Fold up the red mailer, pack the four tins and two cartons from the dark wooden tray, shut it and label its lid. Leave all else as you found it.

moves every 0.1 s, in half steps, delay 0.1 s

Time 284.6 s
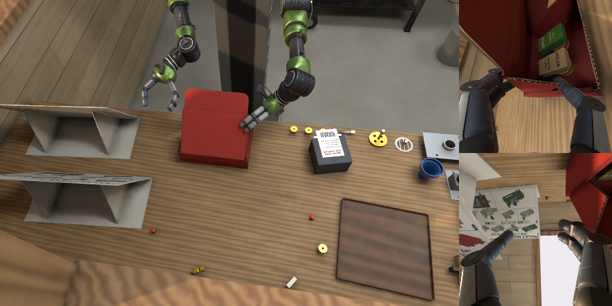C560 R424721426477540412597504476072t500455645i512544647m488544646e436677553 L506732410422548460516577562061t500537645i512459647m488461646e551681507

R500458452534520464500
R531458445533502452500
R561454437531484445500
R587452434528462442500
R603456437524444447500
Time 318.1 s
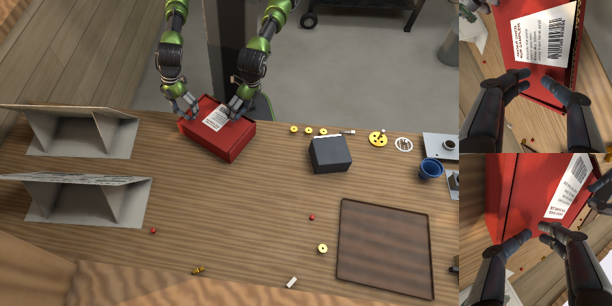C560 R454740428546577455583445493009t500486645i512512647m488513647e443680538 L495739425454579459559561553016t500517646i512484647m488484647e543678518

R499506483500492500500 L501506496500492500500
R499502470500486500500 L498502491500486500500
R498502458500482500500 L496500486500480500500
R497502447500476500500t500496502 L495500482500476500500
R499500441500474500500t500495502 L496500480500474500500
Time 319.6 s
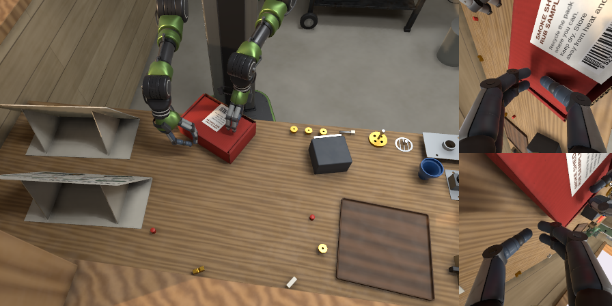C560 R456740400561576480578445529009t500486646i512512647m488513647e442679503 L494740416476579443531561573015t500516645i512484647m488484647e538676512

hold
Lt500504502
hold
Lt500504502
hold
R502500499
hold
R501500498
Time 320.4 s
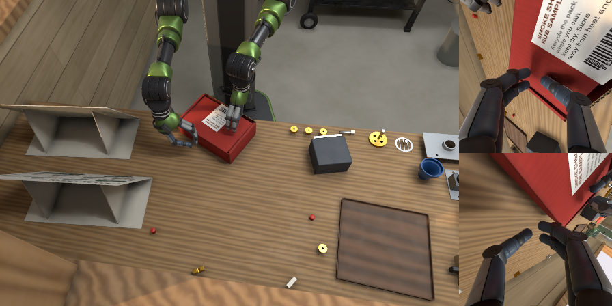C560 R456741400561576480578445530009t500486646i512512647m488513647e442679502 L493740415477579443530561573015t500517645i512484647m488484647e538675512

Lt500505502
hold
hold
R501474502t500492500i500509500m500508500
R503452505499500502500t500483500i500517500m500517500 Lt500505501
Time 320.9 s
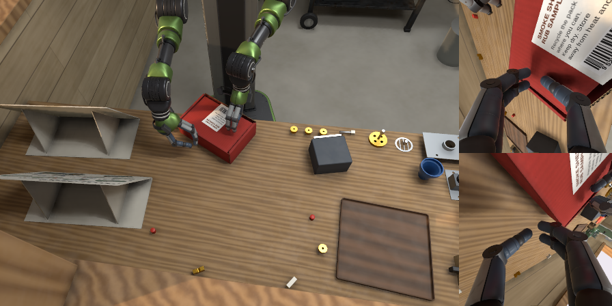C560 R456740400561576480578445529012t500485646i512514647m488514647e442679502 L493740415477579443530561573016t500517646i512484647m488484647e538675512

R505450512502498509500t500477500i500523500m500523500
R508464523507496517500t500474500i500526500m500526500
R515482540512492529500t500473500i500528500m500528500
R519494556517490541500t500473500i500528500m500528500
R521502569519488548500t500474499i500528499m500528499
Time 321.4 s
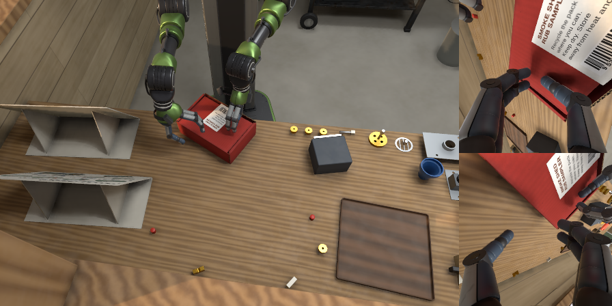C560 R457733406548587487585457530089t500446646i512552647m488552648e444680505 L493740415477579443530561573016t500517645i512484647m488484647e538675512

R522504573520488552500t500479499i500518500m500518500
R521504569518490549500i500511499m500511499
R519506560518490545500i500506500m500506500
R514520544514494531500
R508536528509496519500i500502500 Lt500505502
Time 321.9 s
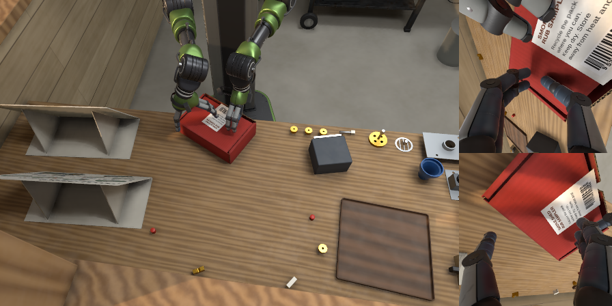C560 R461735421515599501593485533126t500425645i512574647m488574647e447680509 L493740415477579443530561573016t500517645i512484647m488484647e538675512

R504542516505498510500
R502540507
R501534502
R502528501
R501518502
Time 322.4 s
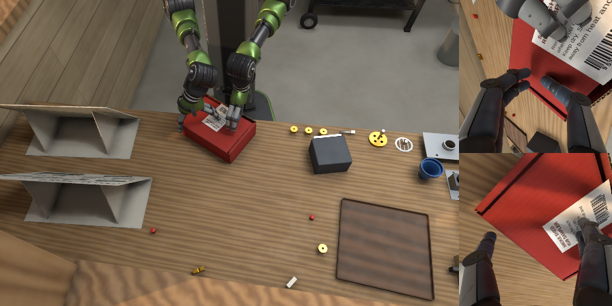C560 R461744422511599504594489533126t500425645i512574647m488574647e447680509 L493740415477579443530561573016t500517645i512484647m488484647e538675512

Lt500504502
R499504502m500499500
hold
hold
R501504502499500504500m500498500
R501506502i500499500
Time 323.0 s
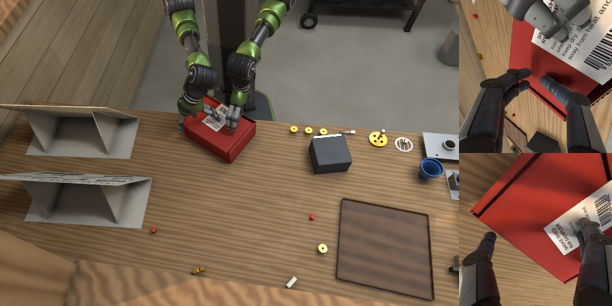C560 R461745422511599504593488533126t500425645i512575646m488575646e447680509 L494740415477579443530561573015t500517646i512484647m488484647e538675512

R501506502498500506500
Rm500497501 Lt500505501
R501506502499500504500i500498501
Ri500497501m500496502
hold
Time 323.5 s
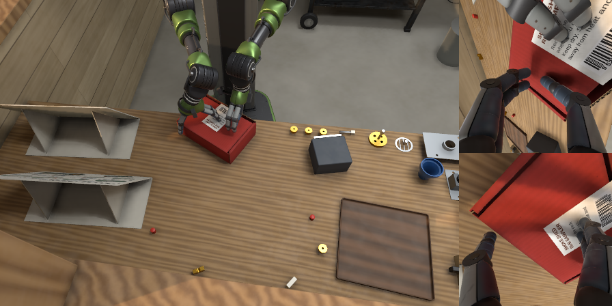C560 R461745422511599504593489534126t500425645i512575646m488576646e447680509 L493740415477579443530561573016t500517645i512484647m488484647e538675512

Rt500505500i500493501m500492501
R499506502499500504500t500513500i500486501m500485501
R496506499499498502500t500512500i500485501
R492504498499496502500t500511500i500484502m500484502
R490504497499496502500t500511500i500483502m500483502
R492504498499496502500t500512500i500483502m500483502 Lt500505502
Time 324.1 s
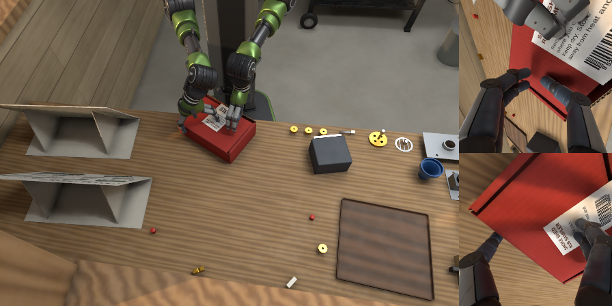C560 R461745422512599504593487535110t500440646i512567645m488568645e447680509 L494740415477579443530561573016t500517645i512484647m488484647e538675512

R492506500499496502500t500511500i500484502m500483502
R494506500t500499500i500484502m500483502
Rt500503500i500493502m500492502
Rt500514500i500486503m500486503
Rt500526498i500478502m500478502
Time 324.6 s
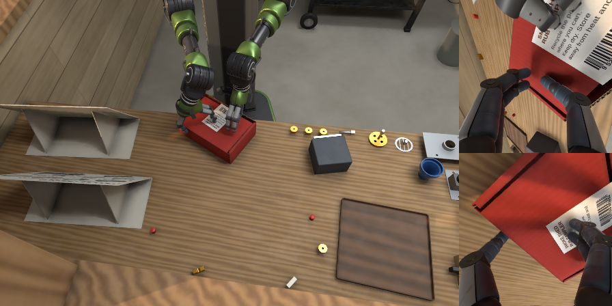C560 R460744421514599505592486538095t500448646i512560646m488560645e447680508 L494740415477579443530561573016t500517646i512484647m488484647e538675512

Rt500527496i500474501m500474501
Rt500526496i500474501m500473501
Rt500526495i500474500m500474500
Rt500522497i500479500m500479500 L501502502t500508501i500498500m500498500
Rt500518498i500483500m500483500 L503486505498502501500
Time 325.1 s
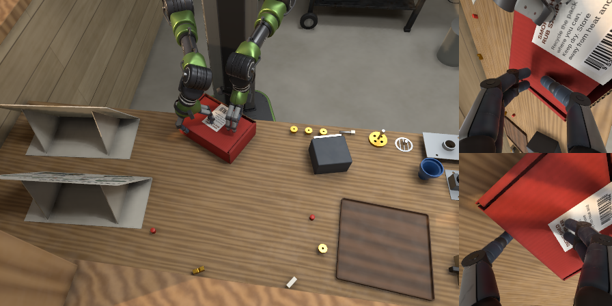C560 R460744421515599505591484538079t500456645i512552646m488552646e447680508 L493740415477579443530561573016t500517646i512484647m488484647e538675512

Rt500496500i500494500m500494500 L503470509497502503500t500508501
Ri500493501m500493501 L506468527490506505500
Rt500496500i500492501 L510476549482510511500t500498499
Ri500492501m500493501 L515486576473518515500t500495499
Ri500492501m500492501 L518488591465522519500t500495499
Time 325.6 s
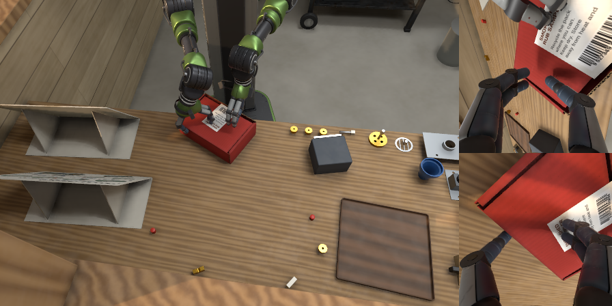C560 R460744421515599505591485538081t500451645i512549646m488549646e447680508 L494735421471574439531568567024t500523646i512482647m488482647e544679524

Ri500492501 L517490597462522522500
Ri500492501m500492501 L514494592462522522500
R498514506500500506500t500502500i500492501 L504506576464520523500
Ri500492501 L494520561466518521500
Rt500503501m500492502 L486532548468516522500
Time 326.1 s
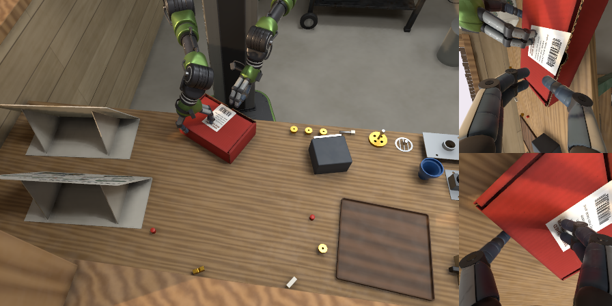C560 R460743421514599505591485538080t500450645i512548646m488548646e447680508 L496733440450548428527588540020t500519646i512482647m488482647e557681552

Ri500491501 L482536540470514522500
Rt500504501 L482538524476510518500
Rt500504500m500491501 L484534510483504514500
Ri500491501 L492522500
Rt500504500 L496510499497500503500
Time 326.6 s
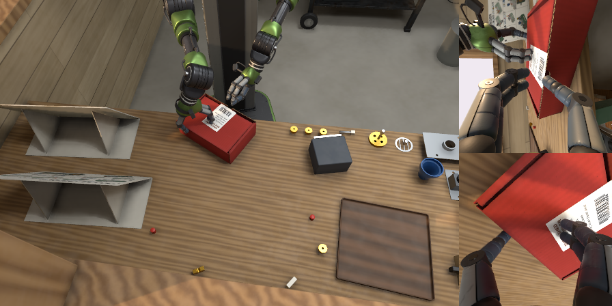C560 R460743421514599505591485538079t500451646i512547647m488548647e447680508 L493741446439527425517596521020t500519646i512482647m488482647e560680557

Rt500505500
Ri500490501m500490501
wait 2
Rt500505499i500490500
Rt500506499m500489500 L498500499
Ri500489500 L497500497
L497502495
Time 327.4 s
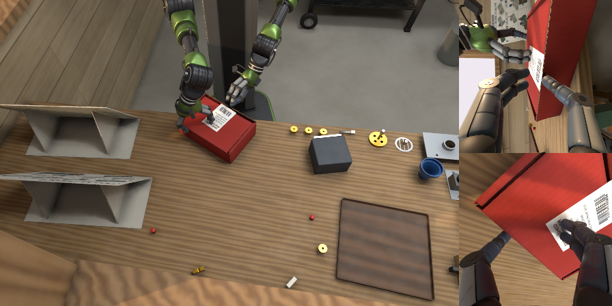C560 R460743421515599505591485538079t500451645i512547647m488548647e447680508 L492741446439526425516597520020t500519646i512482647m488482647e560680556

Rm500489500
Rt500507500m500488500
Ri500489500 L498500499
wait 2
Rt500508501i500488500 L497498495
L493496488
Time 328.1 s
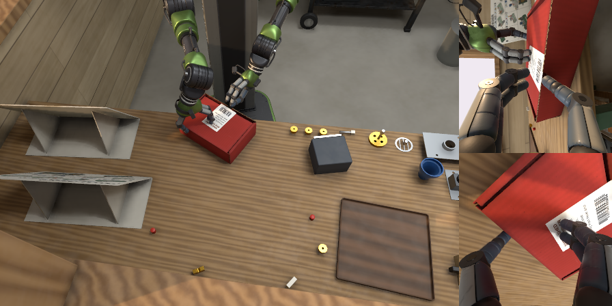C560 R460743421515599505591485538079t500451645i512547647m488547647e447680508 L492741445439526425516597520020t500519646i512482647m488482647e559680556

Rm500487500 L490496484
Rt500509500 L488498484
L491500489
L494498492
L494494492
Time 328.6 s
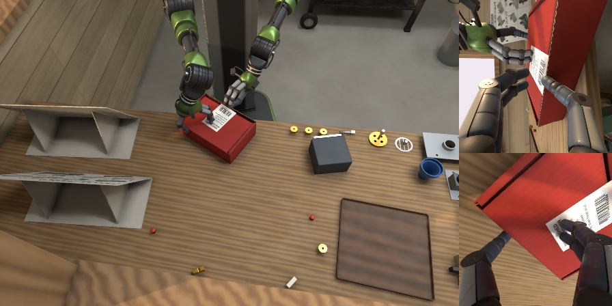C560 R460743421514599505591485538078t500452646i512546646m488547646e447680508 L491741443439526425516596521019t500518645i512482647m488482647e558680553

Rt500509500m500487500 L494492492
L494488492
L492488491
L493488489t500500501
Rt500510499 L491490489
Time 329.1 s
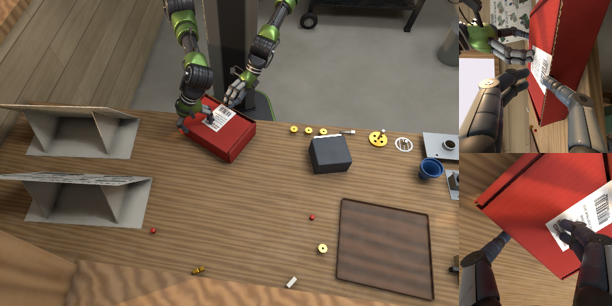C560 R460743421514599505591485538078t500451646i512546646m488546646e447680508 L490740442439527425517596521022t500521646i512482647m488482647e558680553

L491490489t500498500
Rt500511500m500488501 Lt500497500
Rt500512500 Lt500496500
Lt500495499
Rt500513500i500491501m500489501 Lt500494499
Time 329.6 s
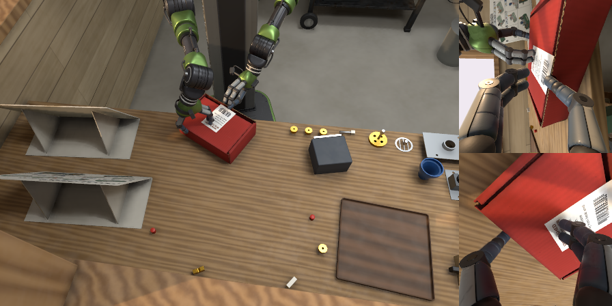C560 R460743420515599504591485538077t500450645i512545646m488545647e447680508 L490739442439527425517596521023t500522646i512482647m488482647e558680553

hold
R499518510t500514500 Lt500493499
R499520510i500492501m500490501 L494492492t500493498
R499524510 L494490492t500493498
R499526510t500515500 L492486491t500492498
Rt500515499 L492486491t500493498
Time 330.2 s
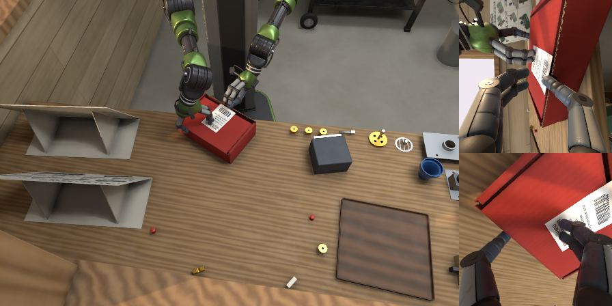C560 R460743420515599505591484538077t500451646i512545647m488546647e447680508 L490739442439527425517596521020t500519646i512482647m488482647e558680553

Rm500490500 L492486491
Ri500492500 L492488491
L494488492
Lt500499500
hold
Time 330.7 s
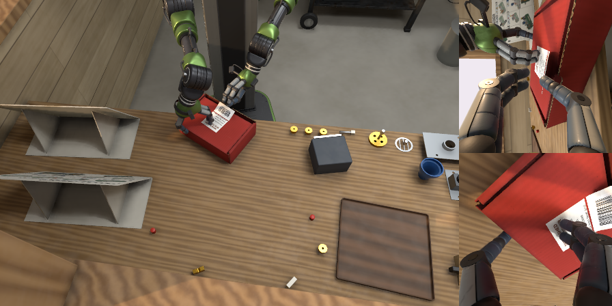C560 R460743420515599505591484538077t500453645i512547646m488547646e447680508 L489737441439527425517596521016t500515644i512482647m488482647e558680553

Ri500491501 Lt500500501
Lt500501501
Lt500502501
Rm500488501
Lt500503501
Ri500491502 Lt500503501
Rt500514500 Lt500504501
hold
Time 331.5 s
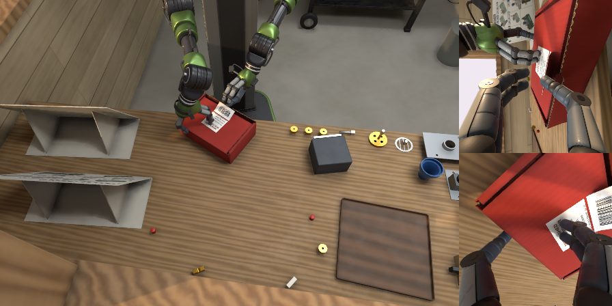C560 R460743420515599505591484538077t500453645i512547646m488547647e447680508 L489736441439526425517596520017t500517645i512482647m488482647e558680553

L497494495
L495488494t500505502
L493484489
L489482486
Rm500488501 L487482481
L485486481
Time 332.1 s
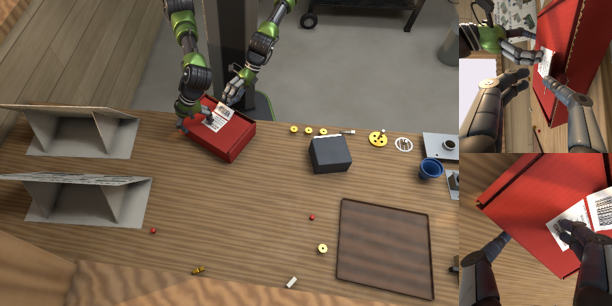C560 R460743420515599505591484538077t500452646i512546647m488547647e447680507 L489734440439527425517596521021t500520646i512482647m488482647e558680552

L485488479
L485490479
Ri500491501 L490498484503500497500
Rm500487500 L493508489506500493500
L494516492514500488500t500503500
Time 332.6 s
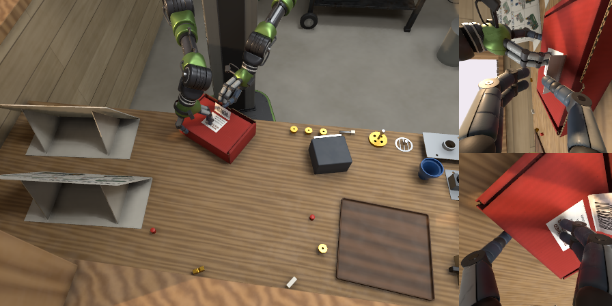C560 R460743420515599505591484538077t500453646i512547647m488547647e447680508 L485731436439527425517596521019t500518646i512482647m488482647e556681548

L495520494522500482500t500501500
Rm500487500 L495516494528500475500t500498499
L497516497533500472500
L499514498533500472500
Rm500486500 L498514499533500474500
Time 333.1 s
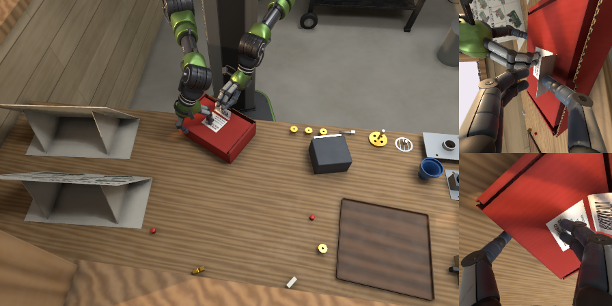C560 R460743420515599505591484538077t500453646i512547647m488547647e447680508 L485736436446550433532586539020t500519646i512482647m488482647e551681539

Rt500513499 L500510500525500478500
Ri500490501 L500506500520500483500
Ri500490500 L502502501514500489500
hold
hold
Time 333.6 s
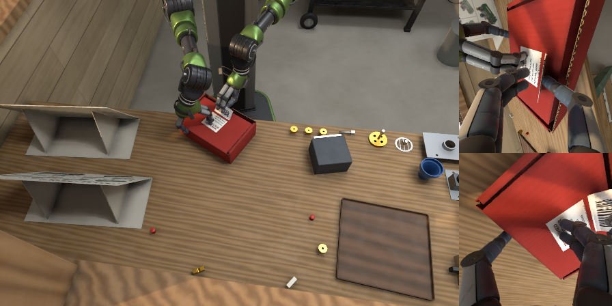C560 R460743420515599505591484538077t500453645i512547647m488547647e447680508 L485738436454568443543574553020t500519645i512482647m488482647e547681532

Rm500486500
hold
Ri500490501
Rm500485500
hold
hold
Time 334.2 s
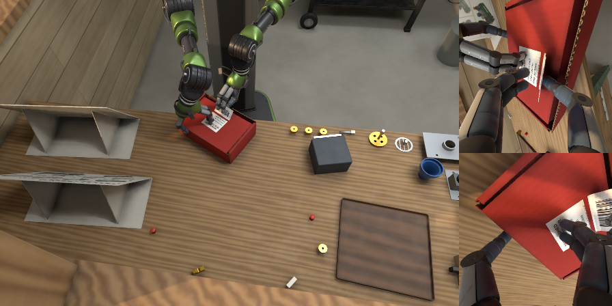C560 R460743420515599505591484538077t500453645i512547646m488547646e447680508 L485738436454568443543573553020t500519645i512482647m488482647e547681532

hold
L505508506t500495500i500505500m500506500
L510514509
Ri500489501 L510514509t500495500i500505500m500506500
Lt500495500i500505500m500506500
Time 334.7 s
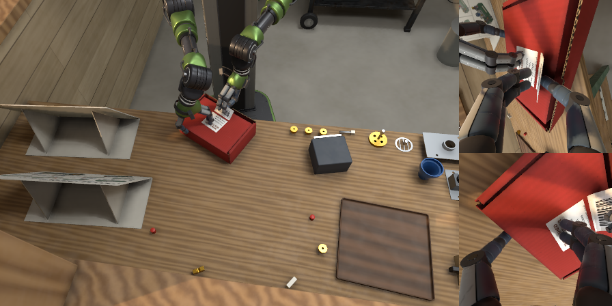C560 R460743420515599505591484538077t500453645i512547646m488547646e447680508 L486740437454568443543573553010t500515645i512487647m488487647e547681533

Lt500495500i500505500m500506500
Lt500495500i500505500m500506500
Rm500484500 Lt500495500i500506500m500505500
Lt500495500i500505500
Lt500492496i500506497m500508496
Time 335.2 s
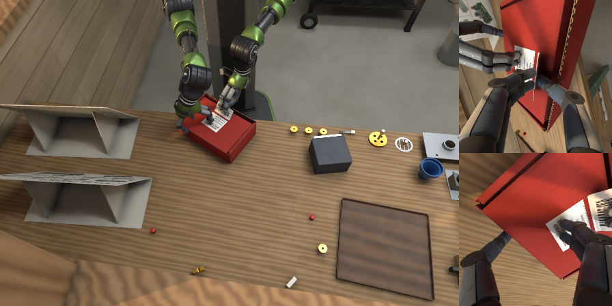C560 R460743420515599505591484538077t500453645i512547646m488547646e447680508 L486740437454568443543573553000t500508646i512493647m488493648e548681533

L500500500501500498500t500484490i500512493m500514492
Rt500513500 L497498497511500491500t500478486i500517490m500519489
Ri500489502 L495492494522500482500t500480487i500516491
L494488492528500475500t500480488
L494488492528500475500i500516492
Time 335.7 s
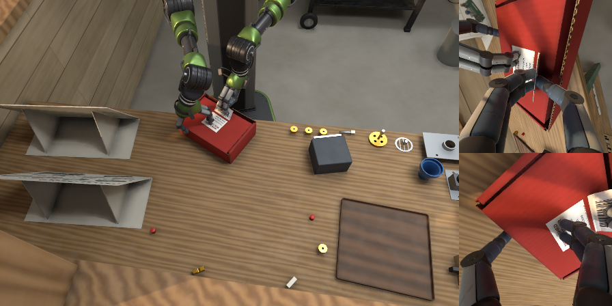C560 R460743420515599505591484538077t500453646i512547647m488546646e447680508 L485740436460578451549563560000t500506644i512495646m488495646e543680527

L497486497520500481500
L500486500514500489500
Ri500488501 L501484502
L503482503
Rt500511500i500487501 L501480502
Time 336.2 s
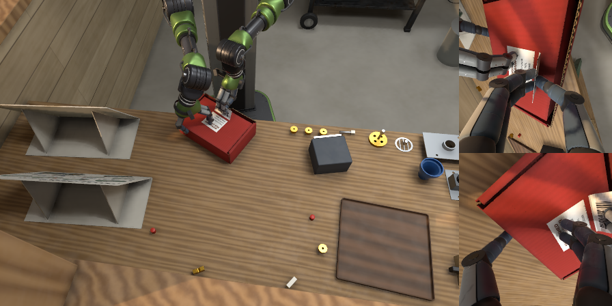C560 R460743420515599505591484538075t500455646i512548647m488546646e447680508 L485739436468586460554551566000t500507644i512495646m488495646e539678520

L502476501498500501500
Rt500508500m500485501 L498474499494500505500
Ri500486500 L498474499492500506500
Rt500507499
Rt500506499i500485500
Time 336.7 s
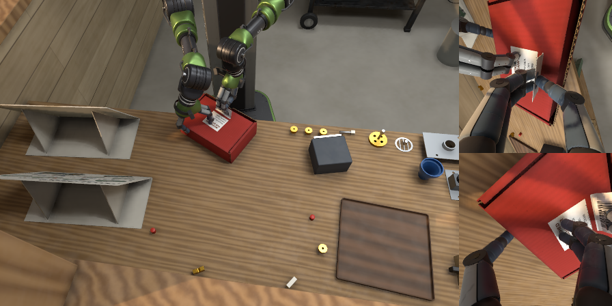C560 R460743420516598506591483539074t500456646i512548647m488546646e447680508 L485737436466584458554554565000t500508645i512496646m488496646e540678521

hold
Rt500506499i500485500m500486501
Rt500505499i500485500
R499528510t500505500
R499530510t500504500i500484500m500487501
R498532508
R498534508t500504500m500488502
R498536508
R498538508
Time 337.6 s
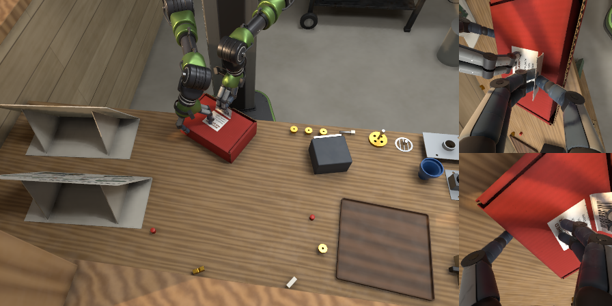C560 R460743420517598506590482539074t500454645i512547646m488545646e447680508 L485737436466584458554554565000t500508645i512496646m488496646e540678521

R498540508t500503500m500488502
Ri500483500m500489502
Rt500502500
R498538508
Rt500501501m500489503
Ri500482500
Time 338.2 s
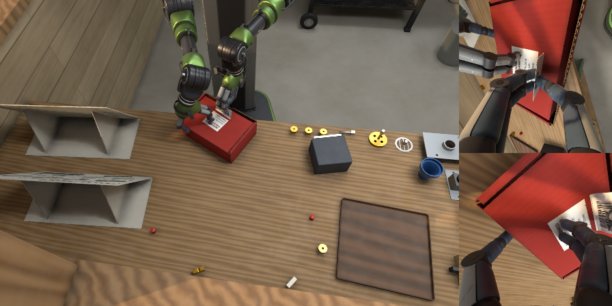C560 R460744420518598506590482539075t500454646i512548646m488545646e447680508 L485737436466584458554554565000t500508645i512496646m488496646e540678521

Rm500490503 L498484499497500503500
Rt500501500 L500486500491500508500
Rt500500499 L502490501485500514500
L503492503475500522500
Rt500499500i500481500m500490503 L503494503469500526500
L503496503464500529500
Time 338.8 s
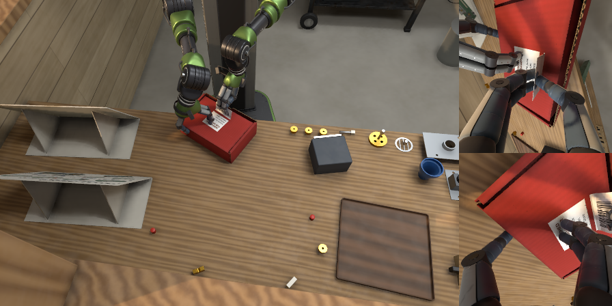C560 R460744420518598505590481539075t500454645i512547646m488545646e447680508 L485738436460577450549564559000t500508645i512496646m488496646e545680529

Rm500491503 L502494501466500529500
L501494498475500522500
Rm500492503
Rm500493503 L497490495
L497490495497500503500
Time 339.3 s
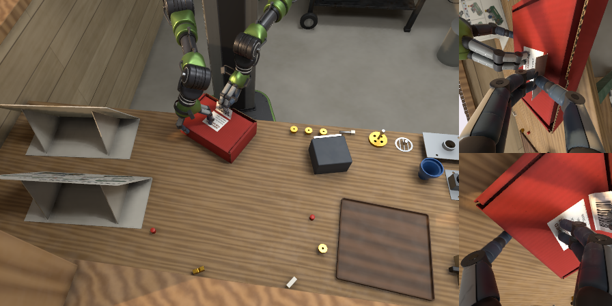C560 R460744421518598505590482538075t500453646i512546647m488545646e447680508 L486738437450560438538580546000t500508644i512496646m488496646e550681537

Rm500493503
Rm500494503
hold
L499490498
Rm500495503 L497488495
L497486495
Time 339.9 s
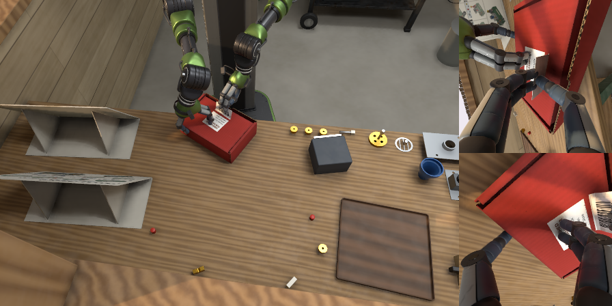C560 R460744420518598505590482538075t500453646i512546647m488545646e447680508 L485737436449560438538580546000t500509645i512496646m488496646e550681537

Rt500500499m500496503 L497484495
hold
hold
Ri500482499m500497503
Rt500500501
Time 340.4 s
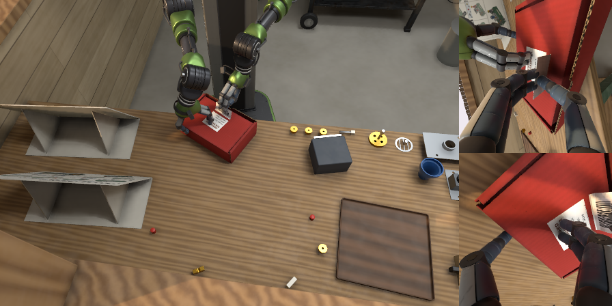C560 R460744420518598505591481538076t500452645i512546647m488545646e447680508 L485737436449560438538580546000t500511645i512497646m488497646e549681536

hold
Rm500498503 Lt500480491i500511494m500512494
L499490498494500507500t500493497i500504498m500504498
Rm500499503 L499490498489500509500t500501500i500499500m500499500
L502494501486500512500t500500499i500497500m500497500
L503500505484500512500t500498498i500496500m500496500
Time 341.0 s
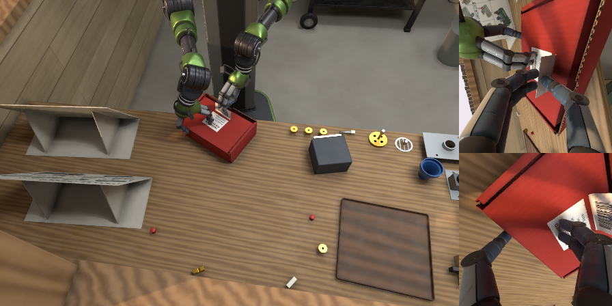C560 R460744420518598505591482538076t500452646i512545646m488545646e447680507 L484735435447554435534584541006t500519647i512496646m488496646e551681538

Rm500500503 L503502503486500511500t500498498i500495500m500495500
Ri500484500 L498500499489500509500t500502498i500488501m500488501
Rm500501503 L497500495t500502498
L495500494t500501498
Rm500502503 L495502494t500500498i500496500m500496500
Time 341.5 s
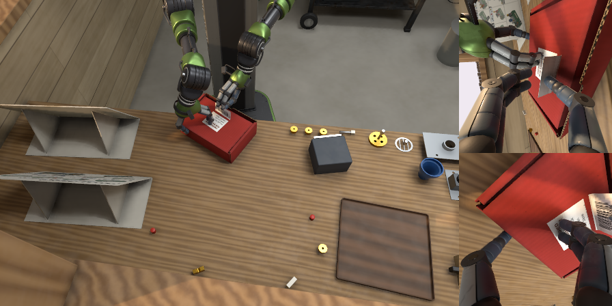C560 R460744420518598505591482538076t500452646i512545646m488545646e447680507 L484734435444545431529589534022t500523645i512484647m488484647e552681541

Rt500501499
L499502498
Ri500485500m500503503 Lt500498500
hold
hold
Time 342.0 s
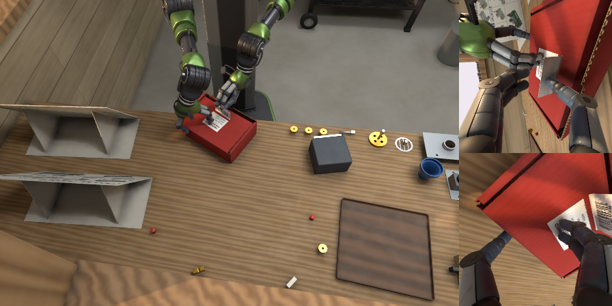C560 R460744420518598505591482538075t500453645i512546646m488545646e447680507 L484734435444545431529589535024t500523645i512482646m488482647e552681541

Rm500504503 L497498495t500498500
Rt500500501 L494496492
L493494489t500498500
Rm500504503 L495494490t500497500
Ri500485500 L497496491
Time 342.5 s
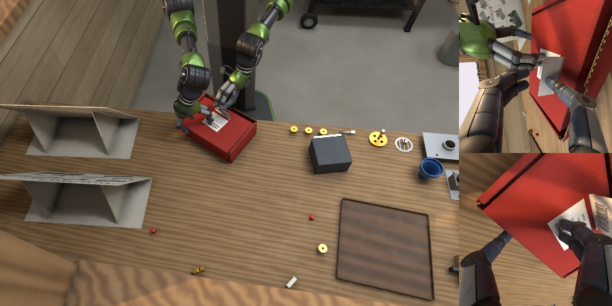C560 R460744420518598505591482538076t500453646i512546647m488545647e447680507 L483733434444545431529589535023t500522645i512482646m488482647e551681540

Rm500505502 Lt500499500
Lt500501500
hold
Ri500485500m500505502
Rm500506502
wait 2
L499502496
hold
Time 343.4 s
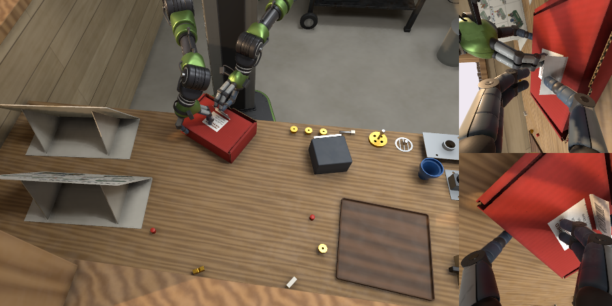C560 R460744420517598505591482538076t500453646i512546646m488546646e447680507 L483733433444545431529589535023t500522645i512482646m488482647e551681540

Rm500506502
hold
Rm500507502
hold
L501506502508498502500
L505512512520494504500
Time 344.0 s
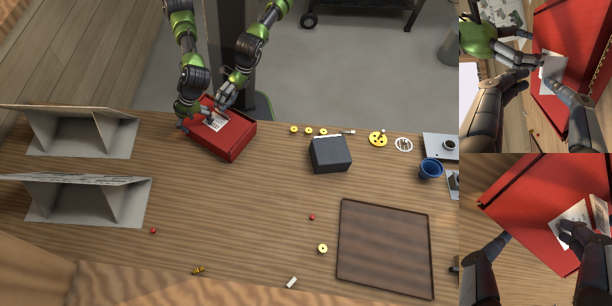C560 R460744420517598505591482538076t500453646i512546646m488546646e447680507 L483733433444545431529589535023t500522645i512482646m488482647e551681539

L505518518531488507500
L503518518538480512500
L500516515543474517500
Rm500508502 L500514513546470522500t500498500
L500512508537474522500t500497500
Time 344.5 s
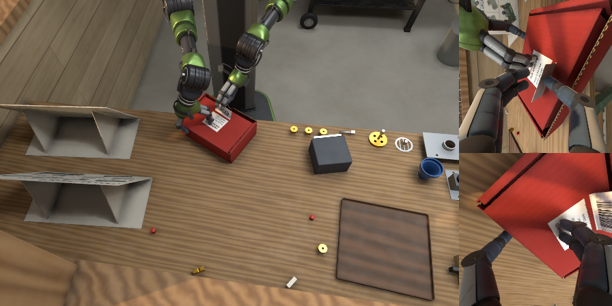C560 R460744420517598505591482538076t500453646i512546646m488546646e447680507 L483736437448557437514579560023t500522645i512482646m488482647e550681537

L499508502521484513500
Ri500485501
hold
hold
L503492489513490506500t500504500i500495500m500495500
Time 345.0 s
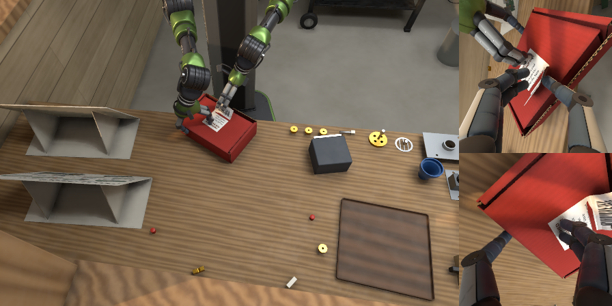C560 R460744420517598505591482538077t500453646i512547647m488546646e447680507 L483737438449561439502571570020t500519645i512482646m488482647e549681536

Rm500508502 L504486478526480512500t500513500i500487500m500487500
L509486471537468515500t500520500i500479500m500479500
L511492472545462518500t500518500i500481500m500481500
L515504477551452519500
L519512485554446521500
